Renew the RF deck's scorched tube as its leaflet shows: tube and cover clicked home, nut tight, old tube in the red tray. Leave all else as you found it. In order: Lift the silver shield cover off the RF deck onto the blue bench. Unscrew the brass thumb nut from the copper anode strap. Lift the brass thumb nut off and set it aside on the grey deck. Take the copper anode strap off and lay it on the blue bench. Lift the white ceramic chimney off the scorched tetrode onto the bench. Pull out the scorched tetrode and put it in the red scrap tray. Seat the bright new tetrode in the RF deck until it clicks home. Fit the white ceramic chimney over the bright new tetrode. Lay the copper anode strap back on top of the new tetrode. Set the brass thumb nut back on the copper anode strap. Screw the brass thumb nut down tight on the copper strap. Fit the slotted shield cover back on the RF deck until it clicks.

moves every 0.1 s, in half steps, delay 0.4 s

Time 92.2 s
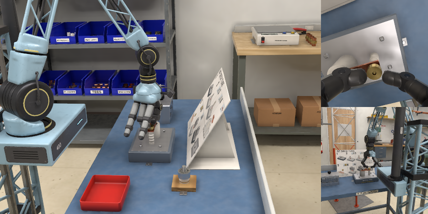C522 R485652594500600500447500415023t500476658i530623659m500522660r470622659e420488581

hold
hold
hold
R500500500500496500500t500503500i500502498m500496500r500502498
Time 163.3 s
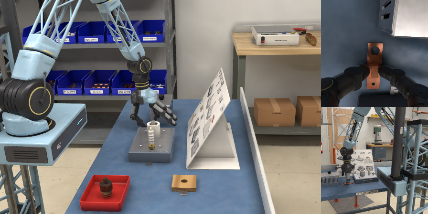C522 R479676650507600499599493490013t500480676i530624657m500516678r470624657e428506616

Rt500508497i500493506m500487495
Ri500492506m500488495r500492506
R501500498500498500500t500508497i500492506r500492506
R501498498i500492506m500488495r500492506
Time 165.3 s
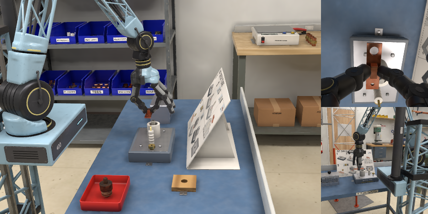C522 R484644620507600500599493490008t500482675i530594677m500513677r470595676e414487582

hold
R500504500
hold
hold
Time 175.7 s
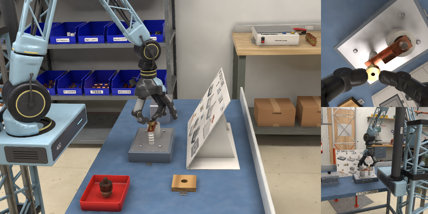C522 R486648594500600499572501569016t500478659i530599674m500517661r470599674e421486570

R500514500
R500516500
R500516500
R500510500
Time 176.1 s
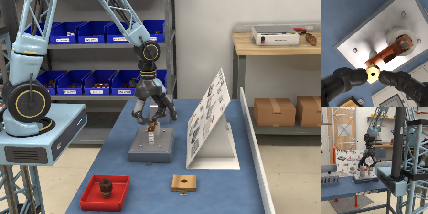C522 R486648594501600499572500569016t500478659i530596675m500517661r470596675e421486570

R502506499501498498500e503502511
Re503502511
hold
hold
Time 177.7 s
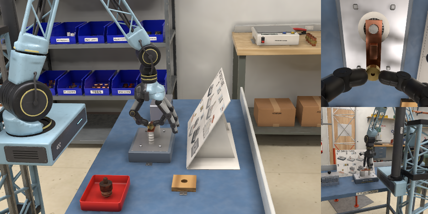C522 R486651593500600500597500477016t500477659i530594676m500516660r470595676e422488577

R495506496498596499500
R495506496498596499500
R494506498500598500500
R494506498500598500500
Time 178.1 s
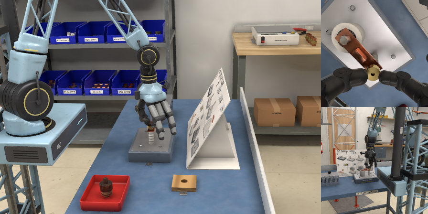C522 R486651593500600501558501419016t500477659i530594676m500516660r470595676e420488581

R494506498498598499500e485512546
R494504500498600501500
R495504503498602501500
R495504503499598502500
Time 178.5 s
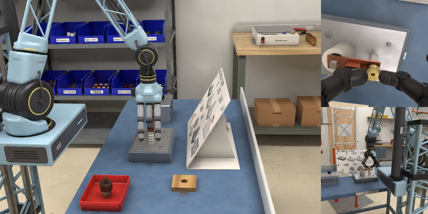C522 R486651593500600501490501400016t500477659i530594676m500516660r470595676e417489587

R495504503498566499500
R498504501498528499500
hold
hold
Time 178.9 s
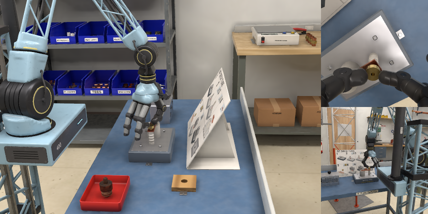C522 R485651593500600500426500433016t500477659i530594676m500516661r470595676e414491596

R499502502499496502500t500512494m500482490
R502500501499494502500t500502499m500496499
R502498501500492500500t500499500m500501500
R501496502500482500500
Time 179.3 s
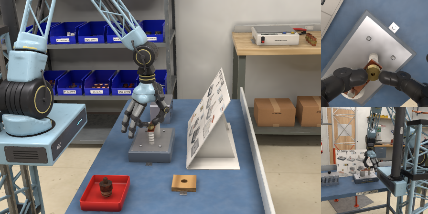C522 R485651593501600500414501450016t500477659i530594676m500516661r470595676e412493600

R502498501500450500500t500498500m500501500
R502500501500418500500m500501500
R501500498500402500500t500495500i500502499m500504499r500502499
R500498500502400501500t500497500m500504499
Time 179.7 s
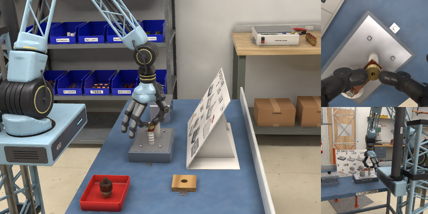C522 R485651593500600500416500445016t500477659i530594676m500517661r470595676e412493599

R500498500502402501500t500499500i500508496m500504499r500508496
R502498499500404500500i500515492m500502500r500518490
R500500500500404500500t500502500i500522487r500520488
R499500502502404501500t500502499i500519488r500519488
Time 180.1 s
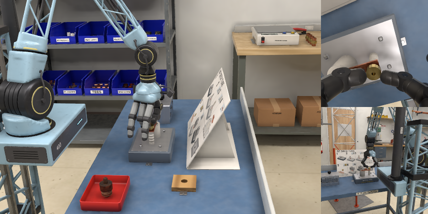C522 R485651593500600499462500408022t500475659i530595676m500520661r470596676e414490593

R500500500502404501500i500514490m500499500r500512491
R501500498500406500500i500508494r500508494
R500500500500406500500i500505496r500504496e507498483
R500500500502408501500
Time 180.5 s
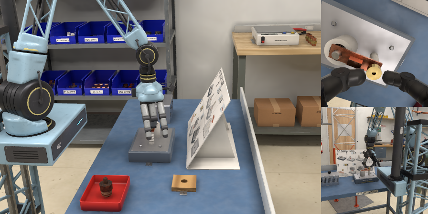C522 R486651593500600500533500406024t500475659i530613666m500522660r470614666e417489585

R500500500502408501500r500501499
R500500500500408500500
R500500500500408500500
R500500500500408500500
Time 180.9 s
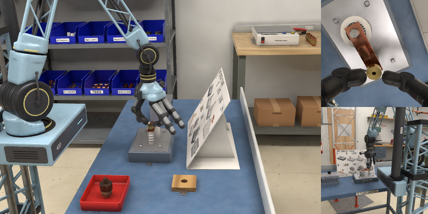C522 R486651593500600500587500450023t500476658i530624657m500522660r470623658e419488580

R500498500500408500500
R500498500500408500500
R500500500499408502500
R500500500499408502500
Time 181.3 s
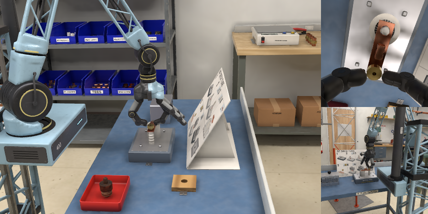C522 R486651593500600500599500517022t500476658i530625657m500522660r470624657e421487575

R500500500502406501500
R498500499502406501500
R498500499500408500500e505500489
R500500500500408500500
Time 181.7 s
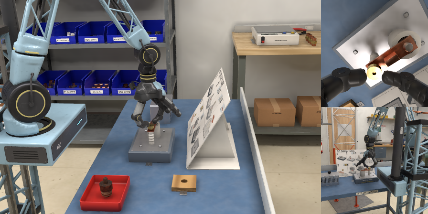C522 R486651594500600499565500576022t500476658i530625657m500522660r470624657e423487571

R500500500500408500500
R501500498500408500500
R500500500500408500500
R500500500500408500500
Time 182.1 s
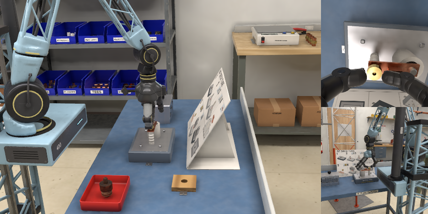C522 R485651594500600500501500600022t500476658i530625657m500522660r470624657e424487568

R501500498502408501500
R498500499501408502500
R498502499500408500500e505502489
R500502500500408500500
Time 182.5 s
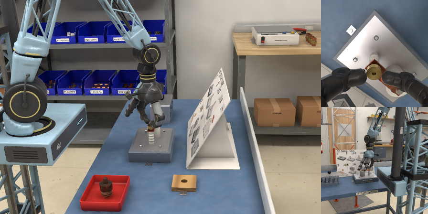C522 R485651594500600500436501577022t500476658i530625657m500522660r470624657e426487564

R501502498500406500500
R501502498500414500500
R500502500500446500500
hold
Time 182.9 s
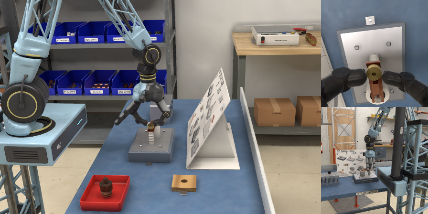C522 R485651594500600500402500519022t500476658i530625657m500522660r470624657e427487560

hold
R499500498
Rt500501500m500498500
R500502500500504500500t500505500m500495500
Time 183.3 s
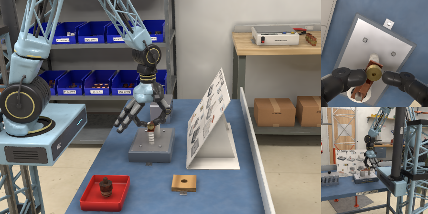C522 R485652594500600500405500468022t500476658i530625657m500522660r470624657e429488557

R500502500500506500500m500495500
R500502500500508500500m500495500
R500502500500516500500t500502498m500494497
R500502500500546500500t500509495i500496503m500484491r500494505
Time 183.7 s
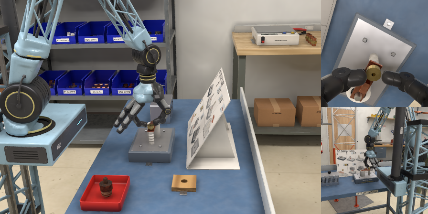C522 R485652593500600500405500469021t500476658i530625657m500521660r470624657e429488557

R500502500500576500500t500515491i500493506m500475484r500493506
R500502500500590500500t500517490i500492507m500473482r500493506
R500502500500594500500t500518490i500492506m500472482r500492506
R500500500500594500500i500492506r500492506
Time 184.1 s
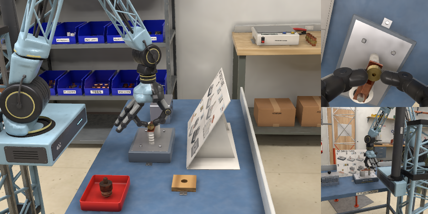C522 R485652593500600500402500480018t500478658i530625657m500519661r470624657e429488557

R500500500500594500500i500492506r500492506
R500502500500592500500i500492505r500492505e493500525
R500502500500592500500i500493505r500492505
R500502500500592500500i500497502r500493504
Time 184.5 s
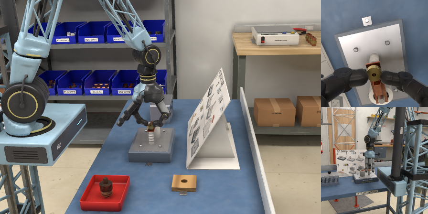C522 R485652594500600500411500545017t500478658i530615665m500519660r470615665e428488561

R500502500500592500500i500497502r500493504
R500502500500592500500i500501499r500494503
R500502500500592500500
R502502501500594500500r500496502
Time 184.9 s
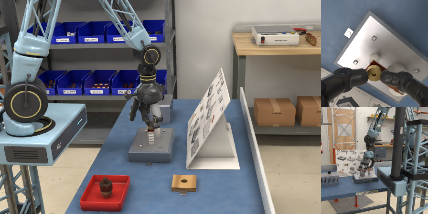C522 R485652594500600500460500592017t500478658i530607671m500519661r470606671e426487565

R502502501500594500500
R501502498500592500500r500497501
R501502498500592500500e492502523
R501502498501592498500
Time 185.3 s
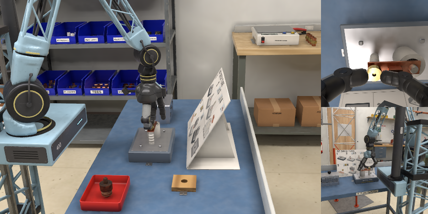C522 R485652594500600500528500596017t500478658i530603673m500519661r470599675e425487569

R501502498501592498500r500499500
R501502498500592500500
R501502498500594500500
R501502498498594499500
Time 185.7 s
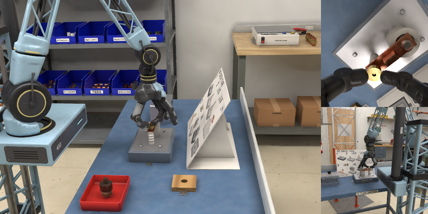C522 R486652594499600500583500556017t500478658i530603673m500519661r470596676e423488573

R501502498498592499500
R501502498500592500500
R501502498500594500500e490504530
R499502498498596499500
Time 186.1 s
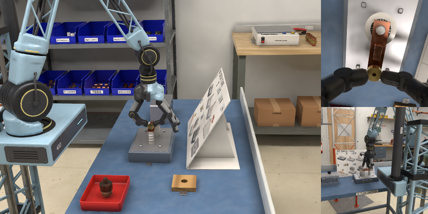C522 R486652594500600500599500490017t500478658i530603673m500519661r470595676e421488577

R499502498498596499500
R499502498500598500500
R499502498498598499500
R498502499498596499500
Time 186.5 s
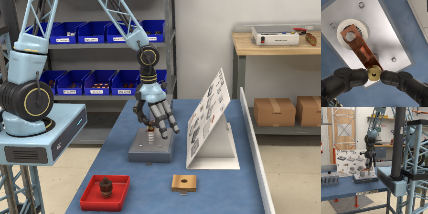C522 R486652593500600500570501428017t500478658i530603673m500519661r470595676e420489582

R498502499498598499500
R498502499500600500500e485512548
R498502499498600499500
R498502499498600501500
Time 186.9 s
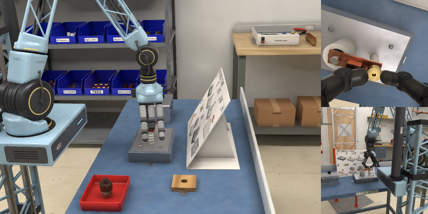C522 R486652593500600500504500400017t500478658i530603673m500519661r470595676e417490588

R498502499499588502500
R498502499500552500500
hold
hold
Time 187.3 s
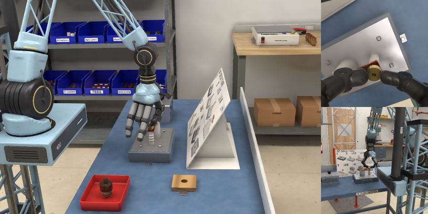C522 R486652593501600500435500424017t500478658i530603673m500519661r470595676e414492597

R498500499499496502500t500516491m500474484
R498498499499492502500t500507496i500502499m500487494
R498496499499490502500t500499500i500501500m500499500
R500496500500482500500m500501500
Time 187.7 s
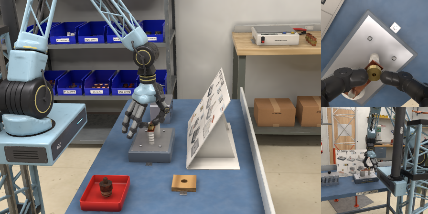C522 R485652593501600500414501449017t500478658i530603673m500519661r470595676e412494602

R500496500500450500500m500502500
R501498498500416500500t500498500i500499501m500502500
R501498498500400500500t500497500i500508495m500503500r500511494
R500498500500398500500t500498499i500513491m500502499r500520489
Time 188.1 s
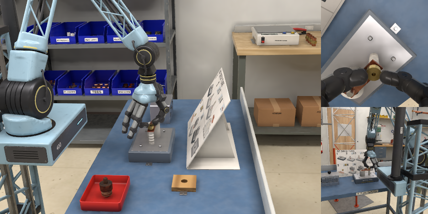C522 R485652593500600500417500444017t500478659i530603673m500518661r470595676e412493602

R500500500500400500500i500510493r500520488
R502500501502402501500i500506495r500517489
R502500501502404501500i500505496r500511491
R500498500502404501500i500513489r500508494
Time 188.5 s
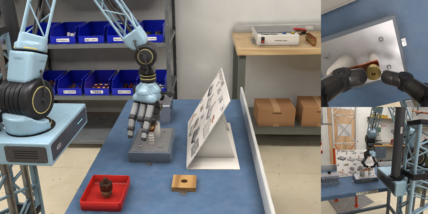C522 R485651593500600500464500407022t500476658i530607671m500521661r470600673e414491595

R500498500500404500500r500505496
R500500500500406500500
R500500500500408500500t500500501r500501499e507498481
R500500500502408501500i500503497
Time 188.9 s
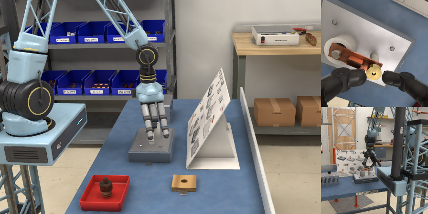C522 R486651593500600500536500407023t500476657i530612668m500522660r470620660e417489586

R500500500502408501500i500503497
R502500499500408500500
R500500500500408500500i500503497
R499500502500408500500i500503497
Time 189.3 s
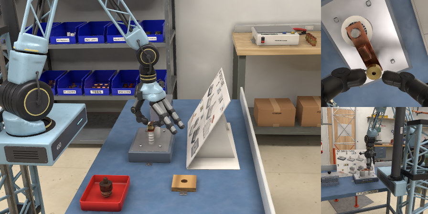C522 R486651593500600500588500453023t500475658i530620661m500522660r470624657e419488581

R500500500500408500500i500503497
R500498500500408500500i500503497
R498498499501408502500i500504496
R500500500501408502500i500505496e506500487
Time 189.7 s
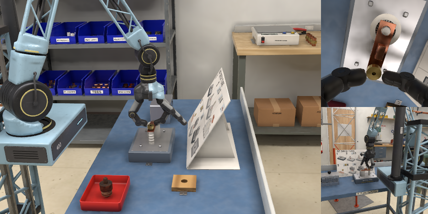C522 R486651594500600500598500520023t500475658i530618663m500522660r470625657e421487576

R500500500500408500500i500506495
R498500499500408500500
R499500498500408500500i500505496
R501500498500408500500i500505496
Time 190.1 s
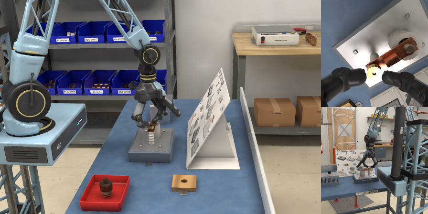C522 R486651594500600500563500578023t500475658i530615665m500522660r470625657e423487572

R499500502500408500500i500505496
R500500500502408501500i500503497
R501500498502408501500
R500500500500408500500
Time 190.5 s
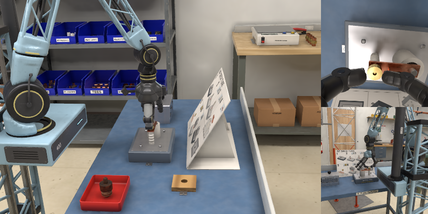C522 R485651594500600500498500600023t500475658i530620661m500522660r470625657e424487569

R498500499500408500500
R500500500500408500500
R501502498500408500500
R500502500500408500500e509502488
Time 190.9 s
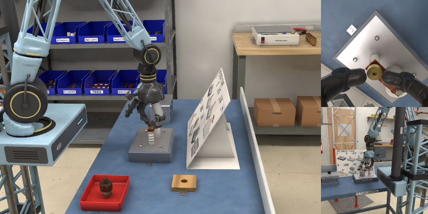C522 R485651593500600500435500576023t500475658i530624658m500522660r470625657e426487564

R500502500500408500500
R498502499500416500500
R499502498500450500500
hold
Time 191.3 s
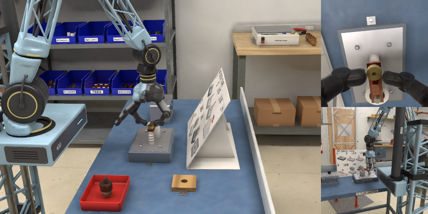C522 R485651593500600500401500517023t500475658i530624657m500522660r470625657e427487561

hold
hold
R501502498500504500500t500502500m500498500
R500502500500506500500t500505500m500495500
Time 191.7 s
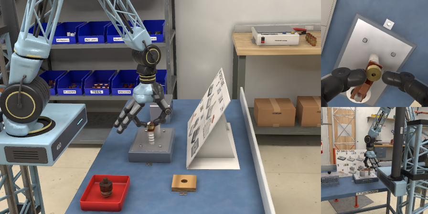C522 R485652593500600500405500469023t500475658i530624657m500522660r470625657e429488558

R500502500500508500500
R500500500500516500500t500500499m500495500
R500500500500546500500t500502498i500498502m500495497r500498502
R500502500500576500500i500496504r500496504
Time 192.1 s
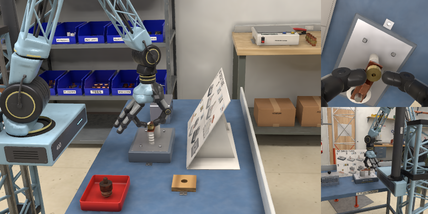C522 R485652593500600500404500470021t500476658i530624657m500521660r470625657e429488558

R499502502500590500500t500504498i500495504m500495497r500495504
R501500502500592500500r500497502
R502500501500594500500m500495498e491500525
R502500501500594500500t500504499i500497503m500494498r500502498
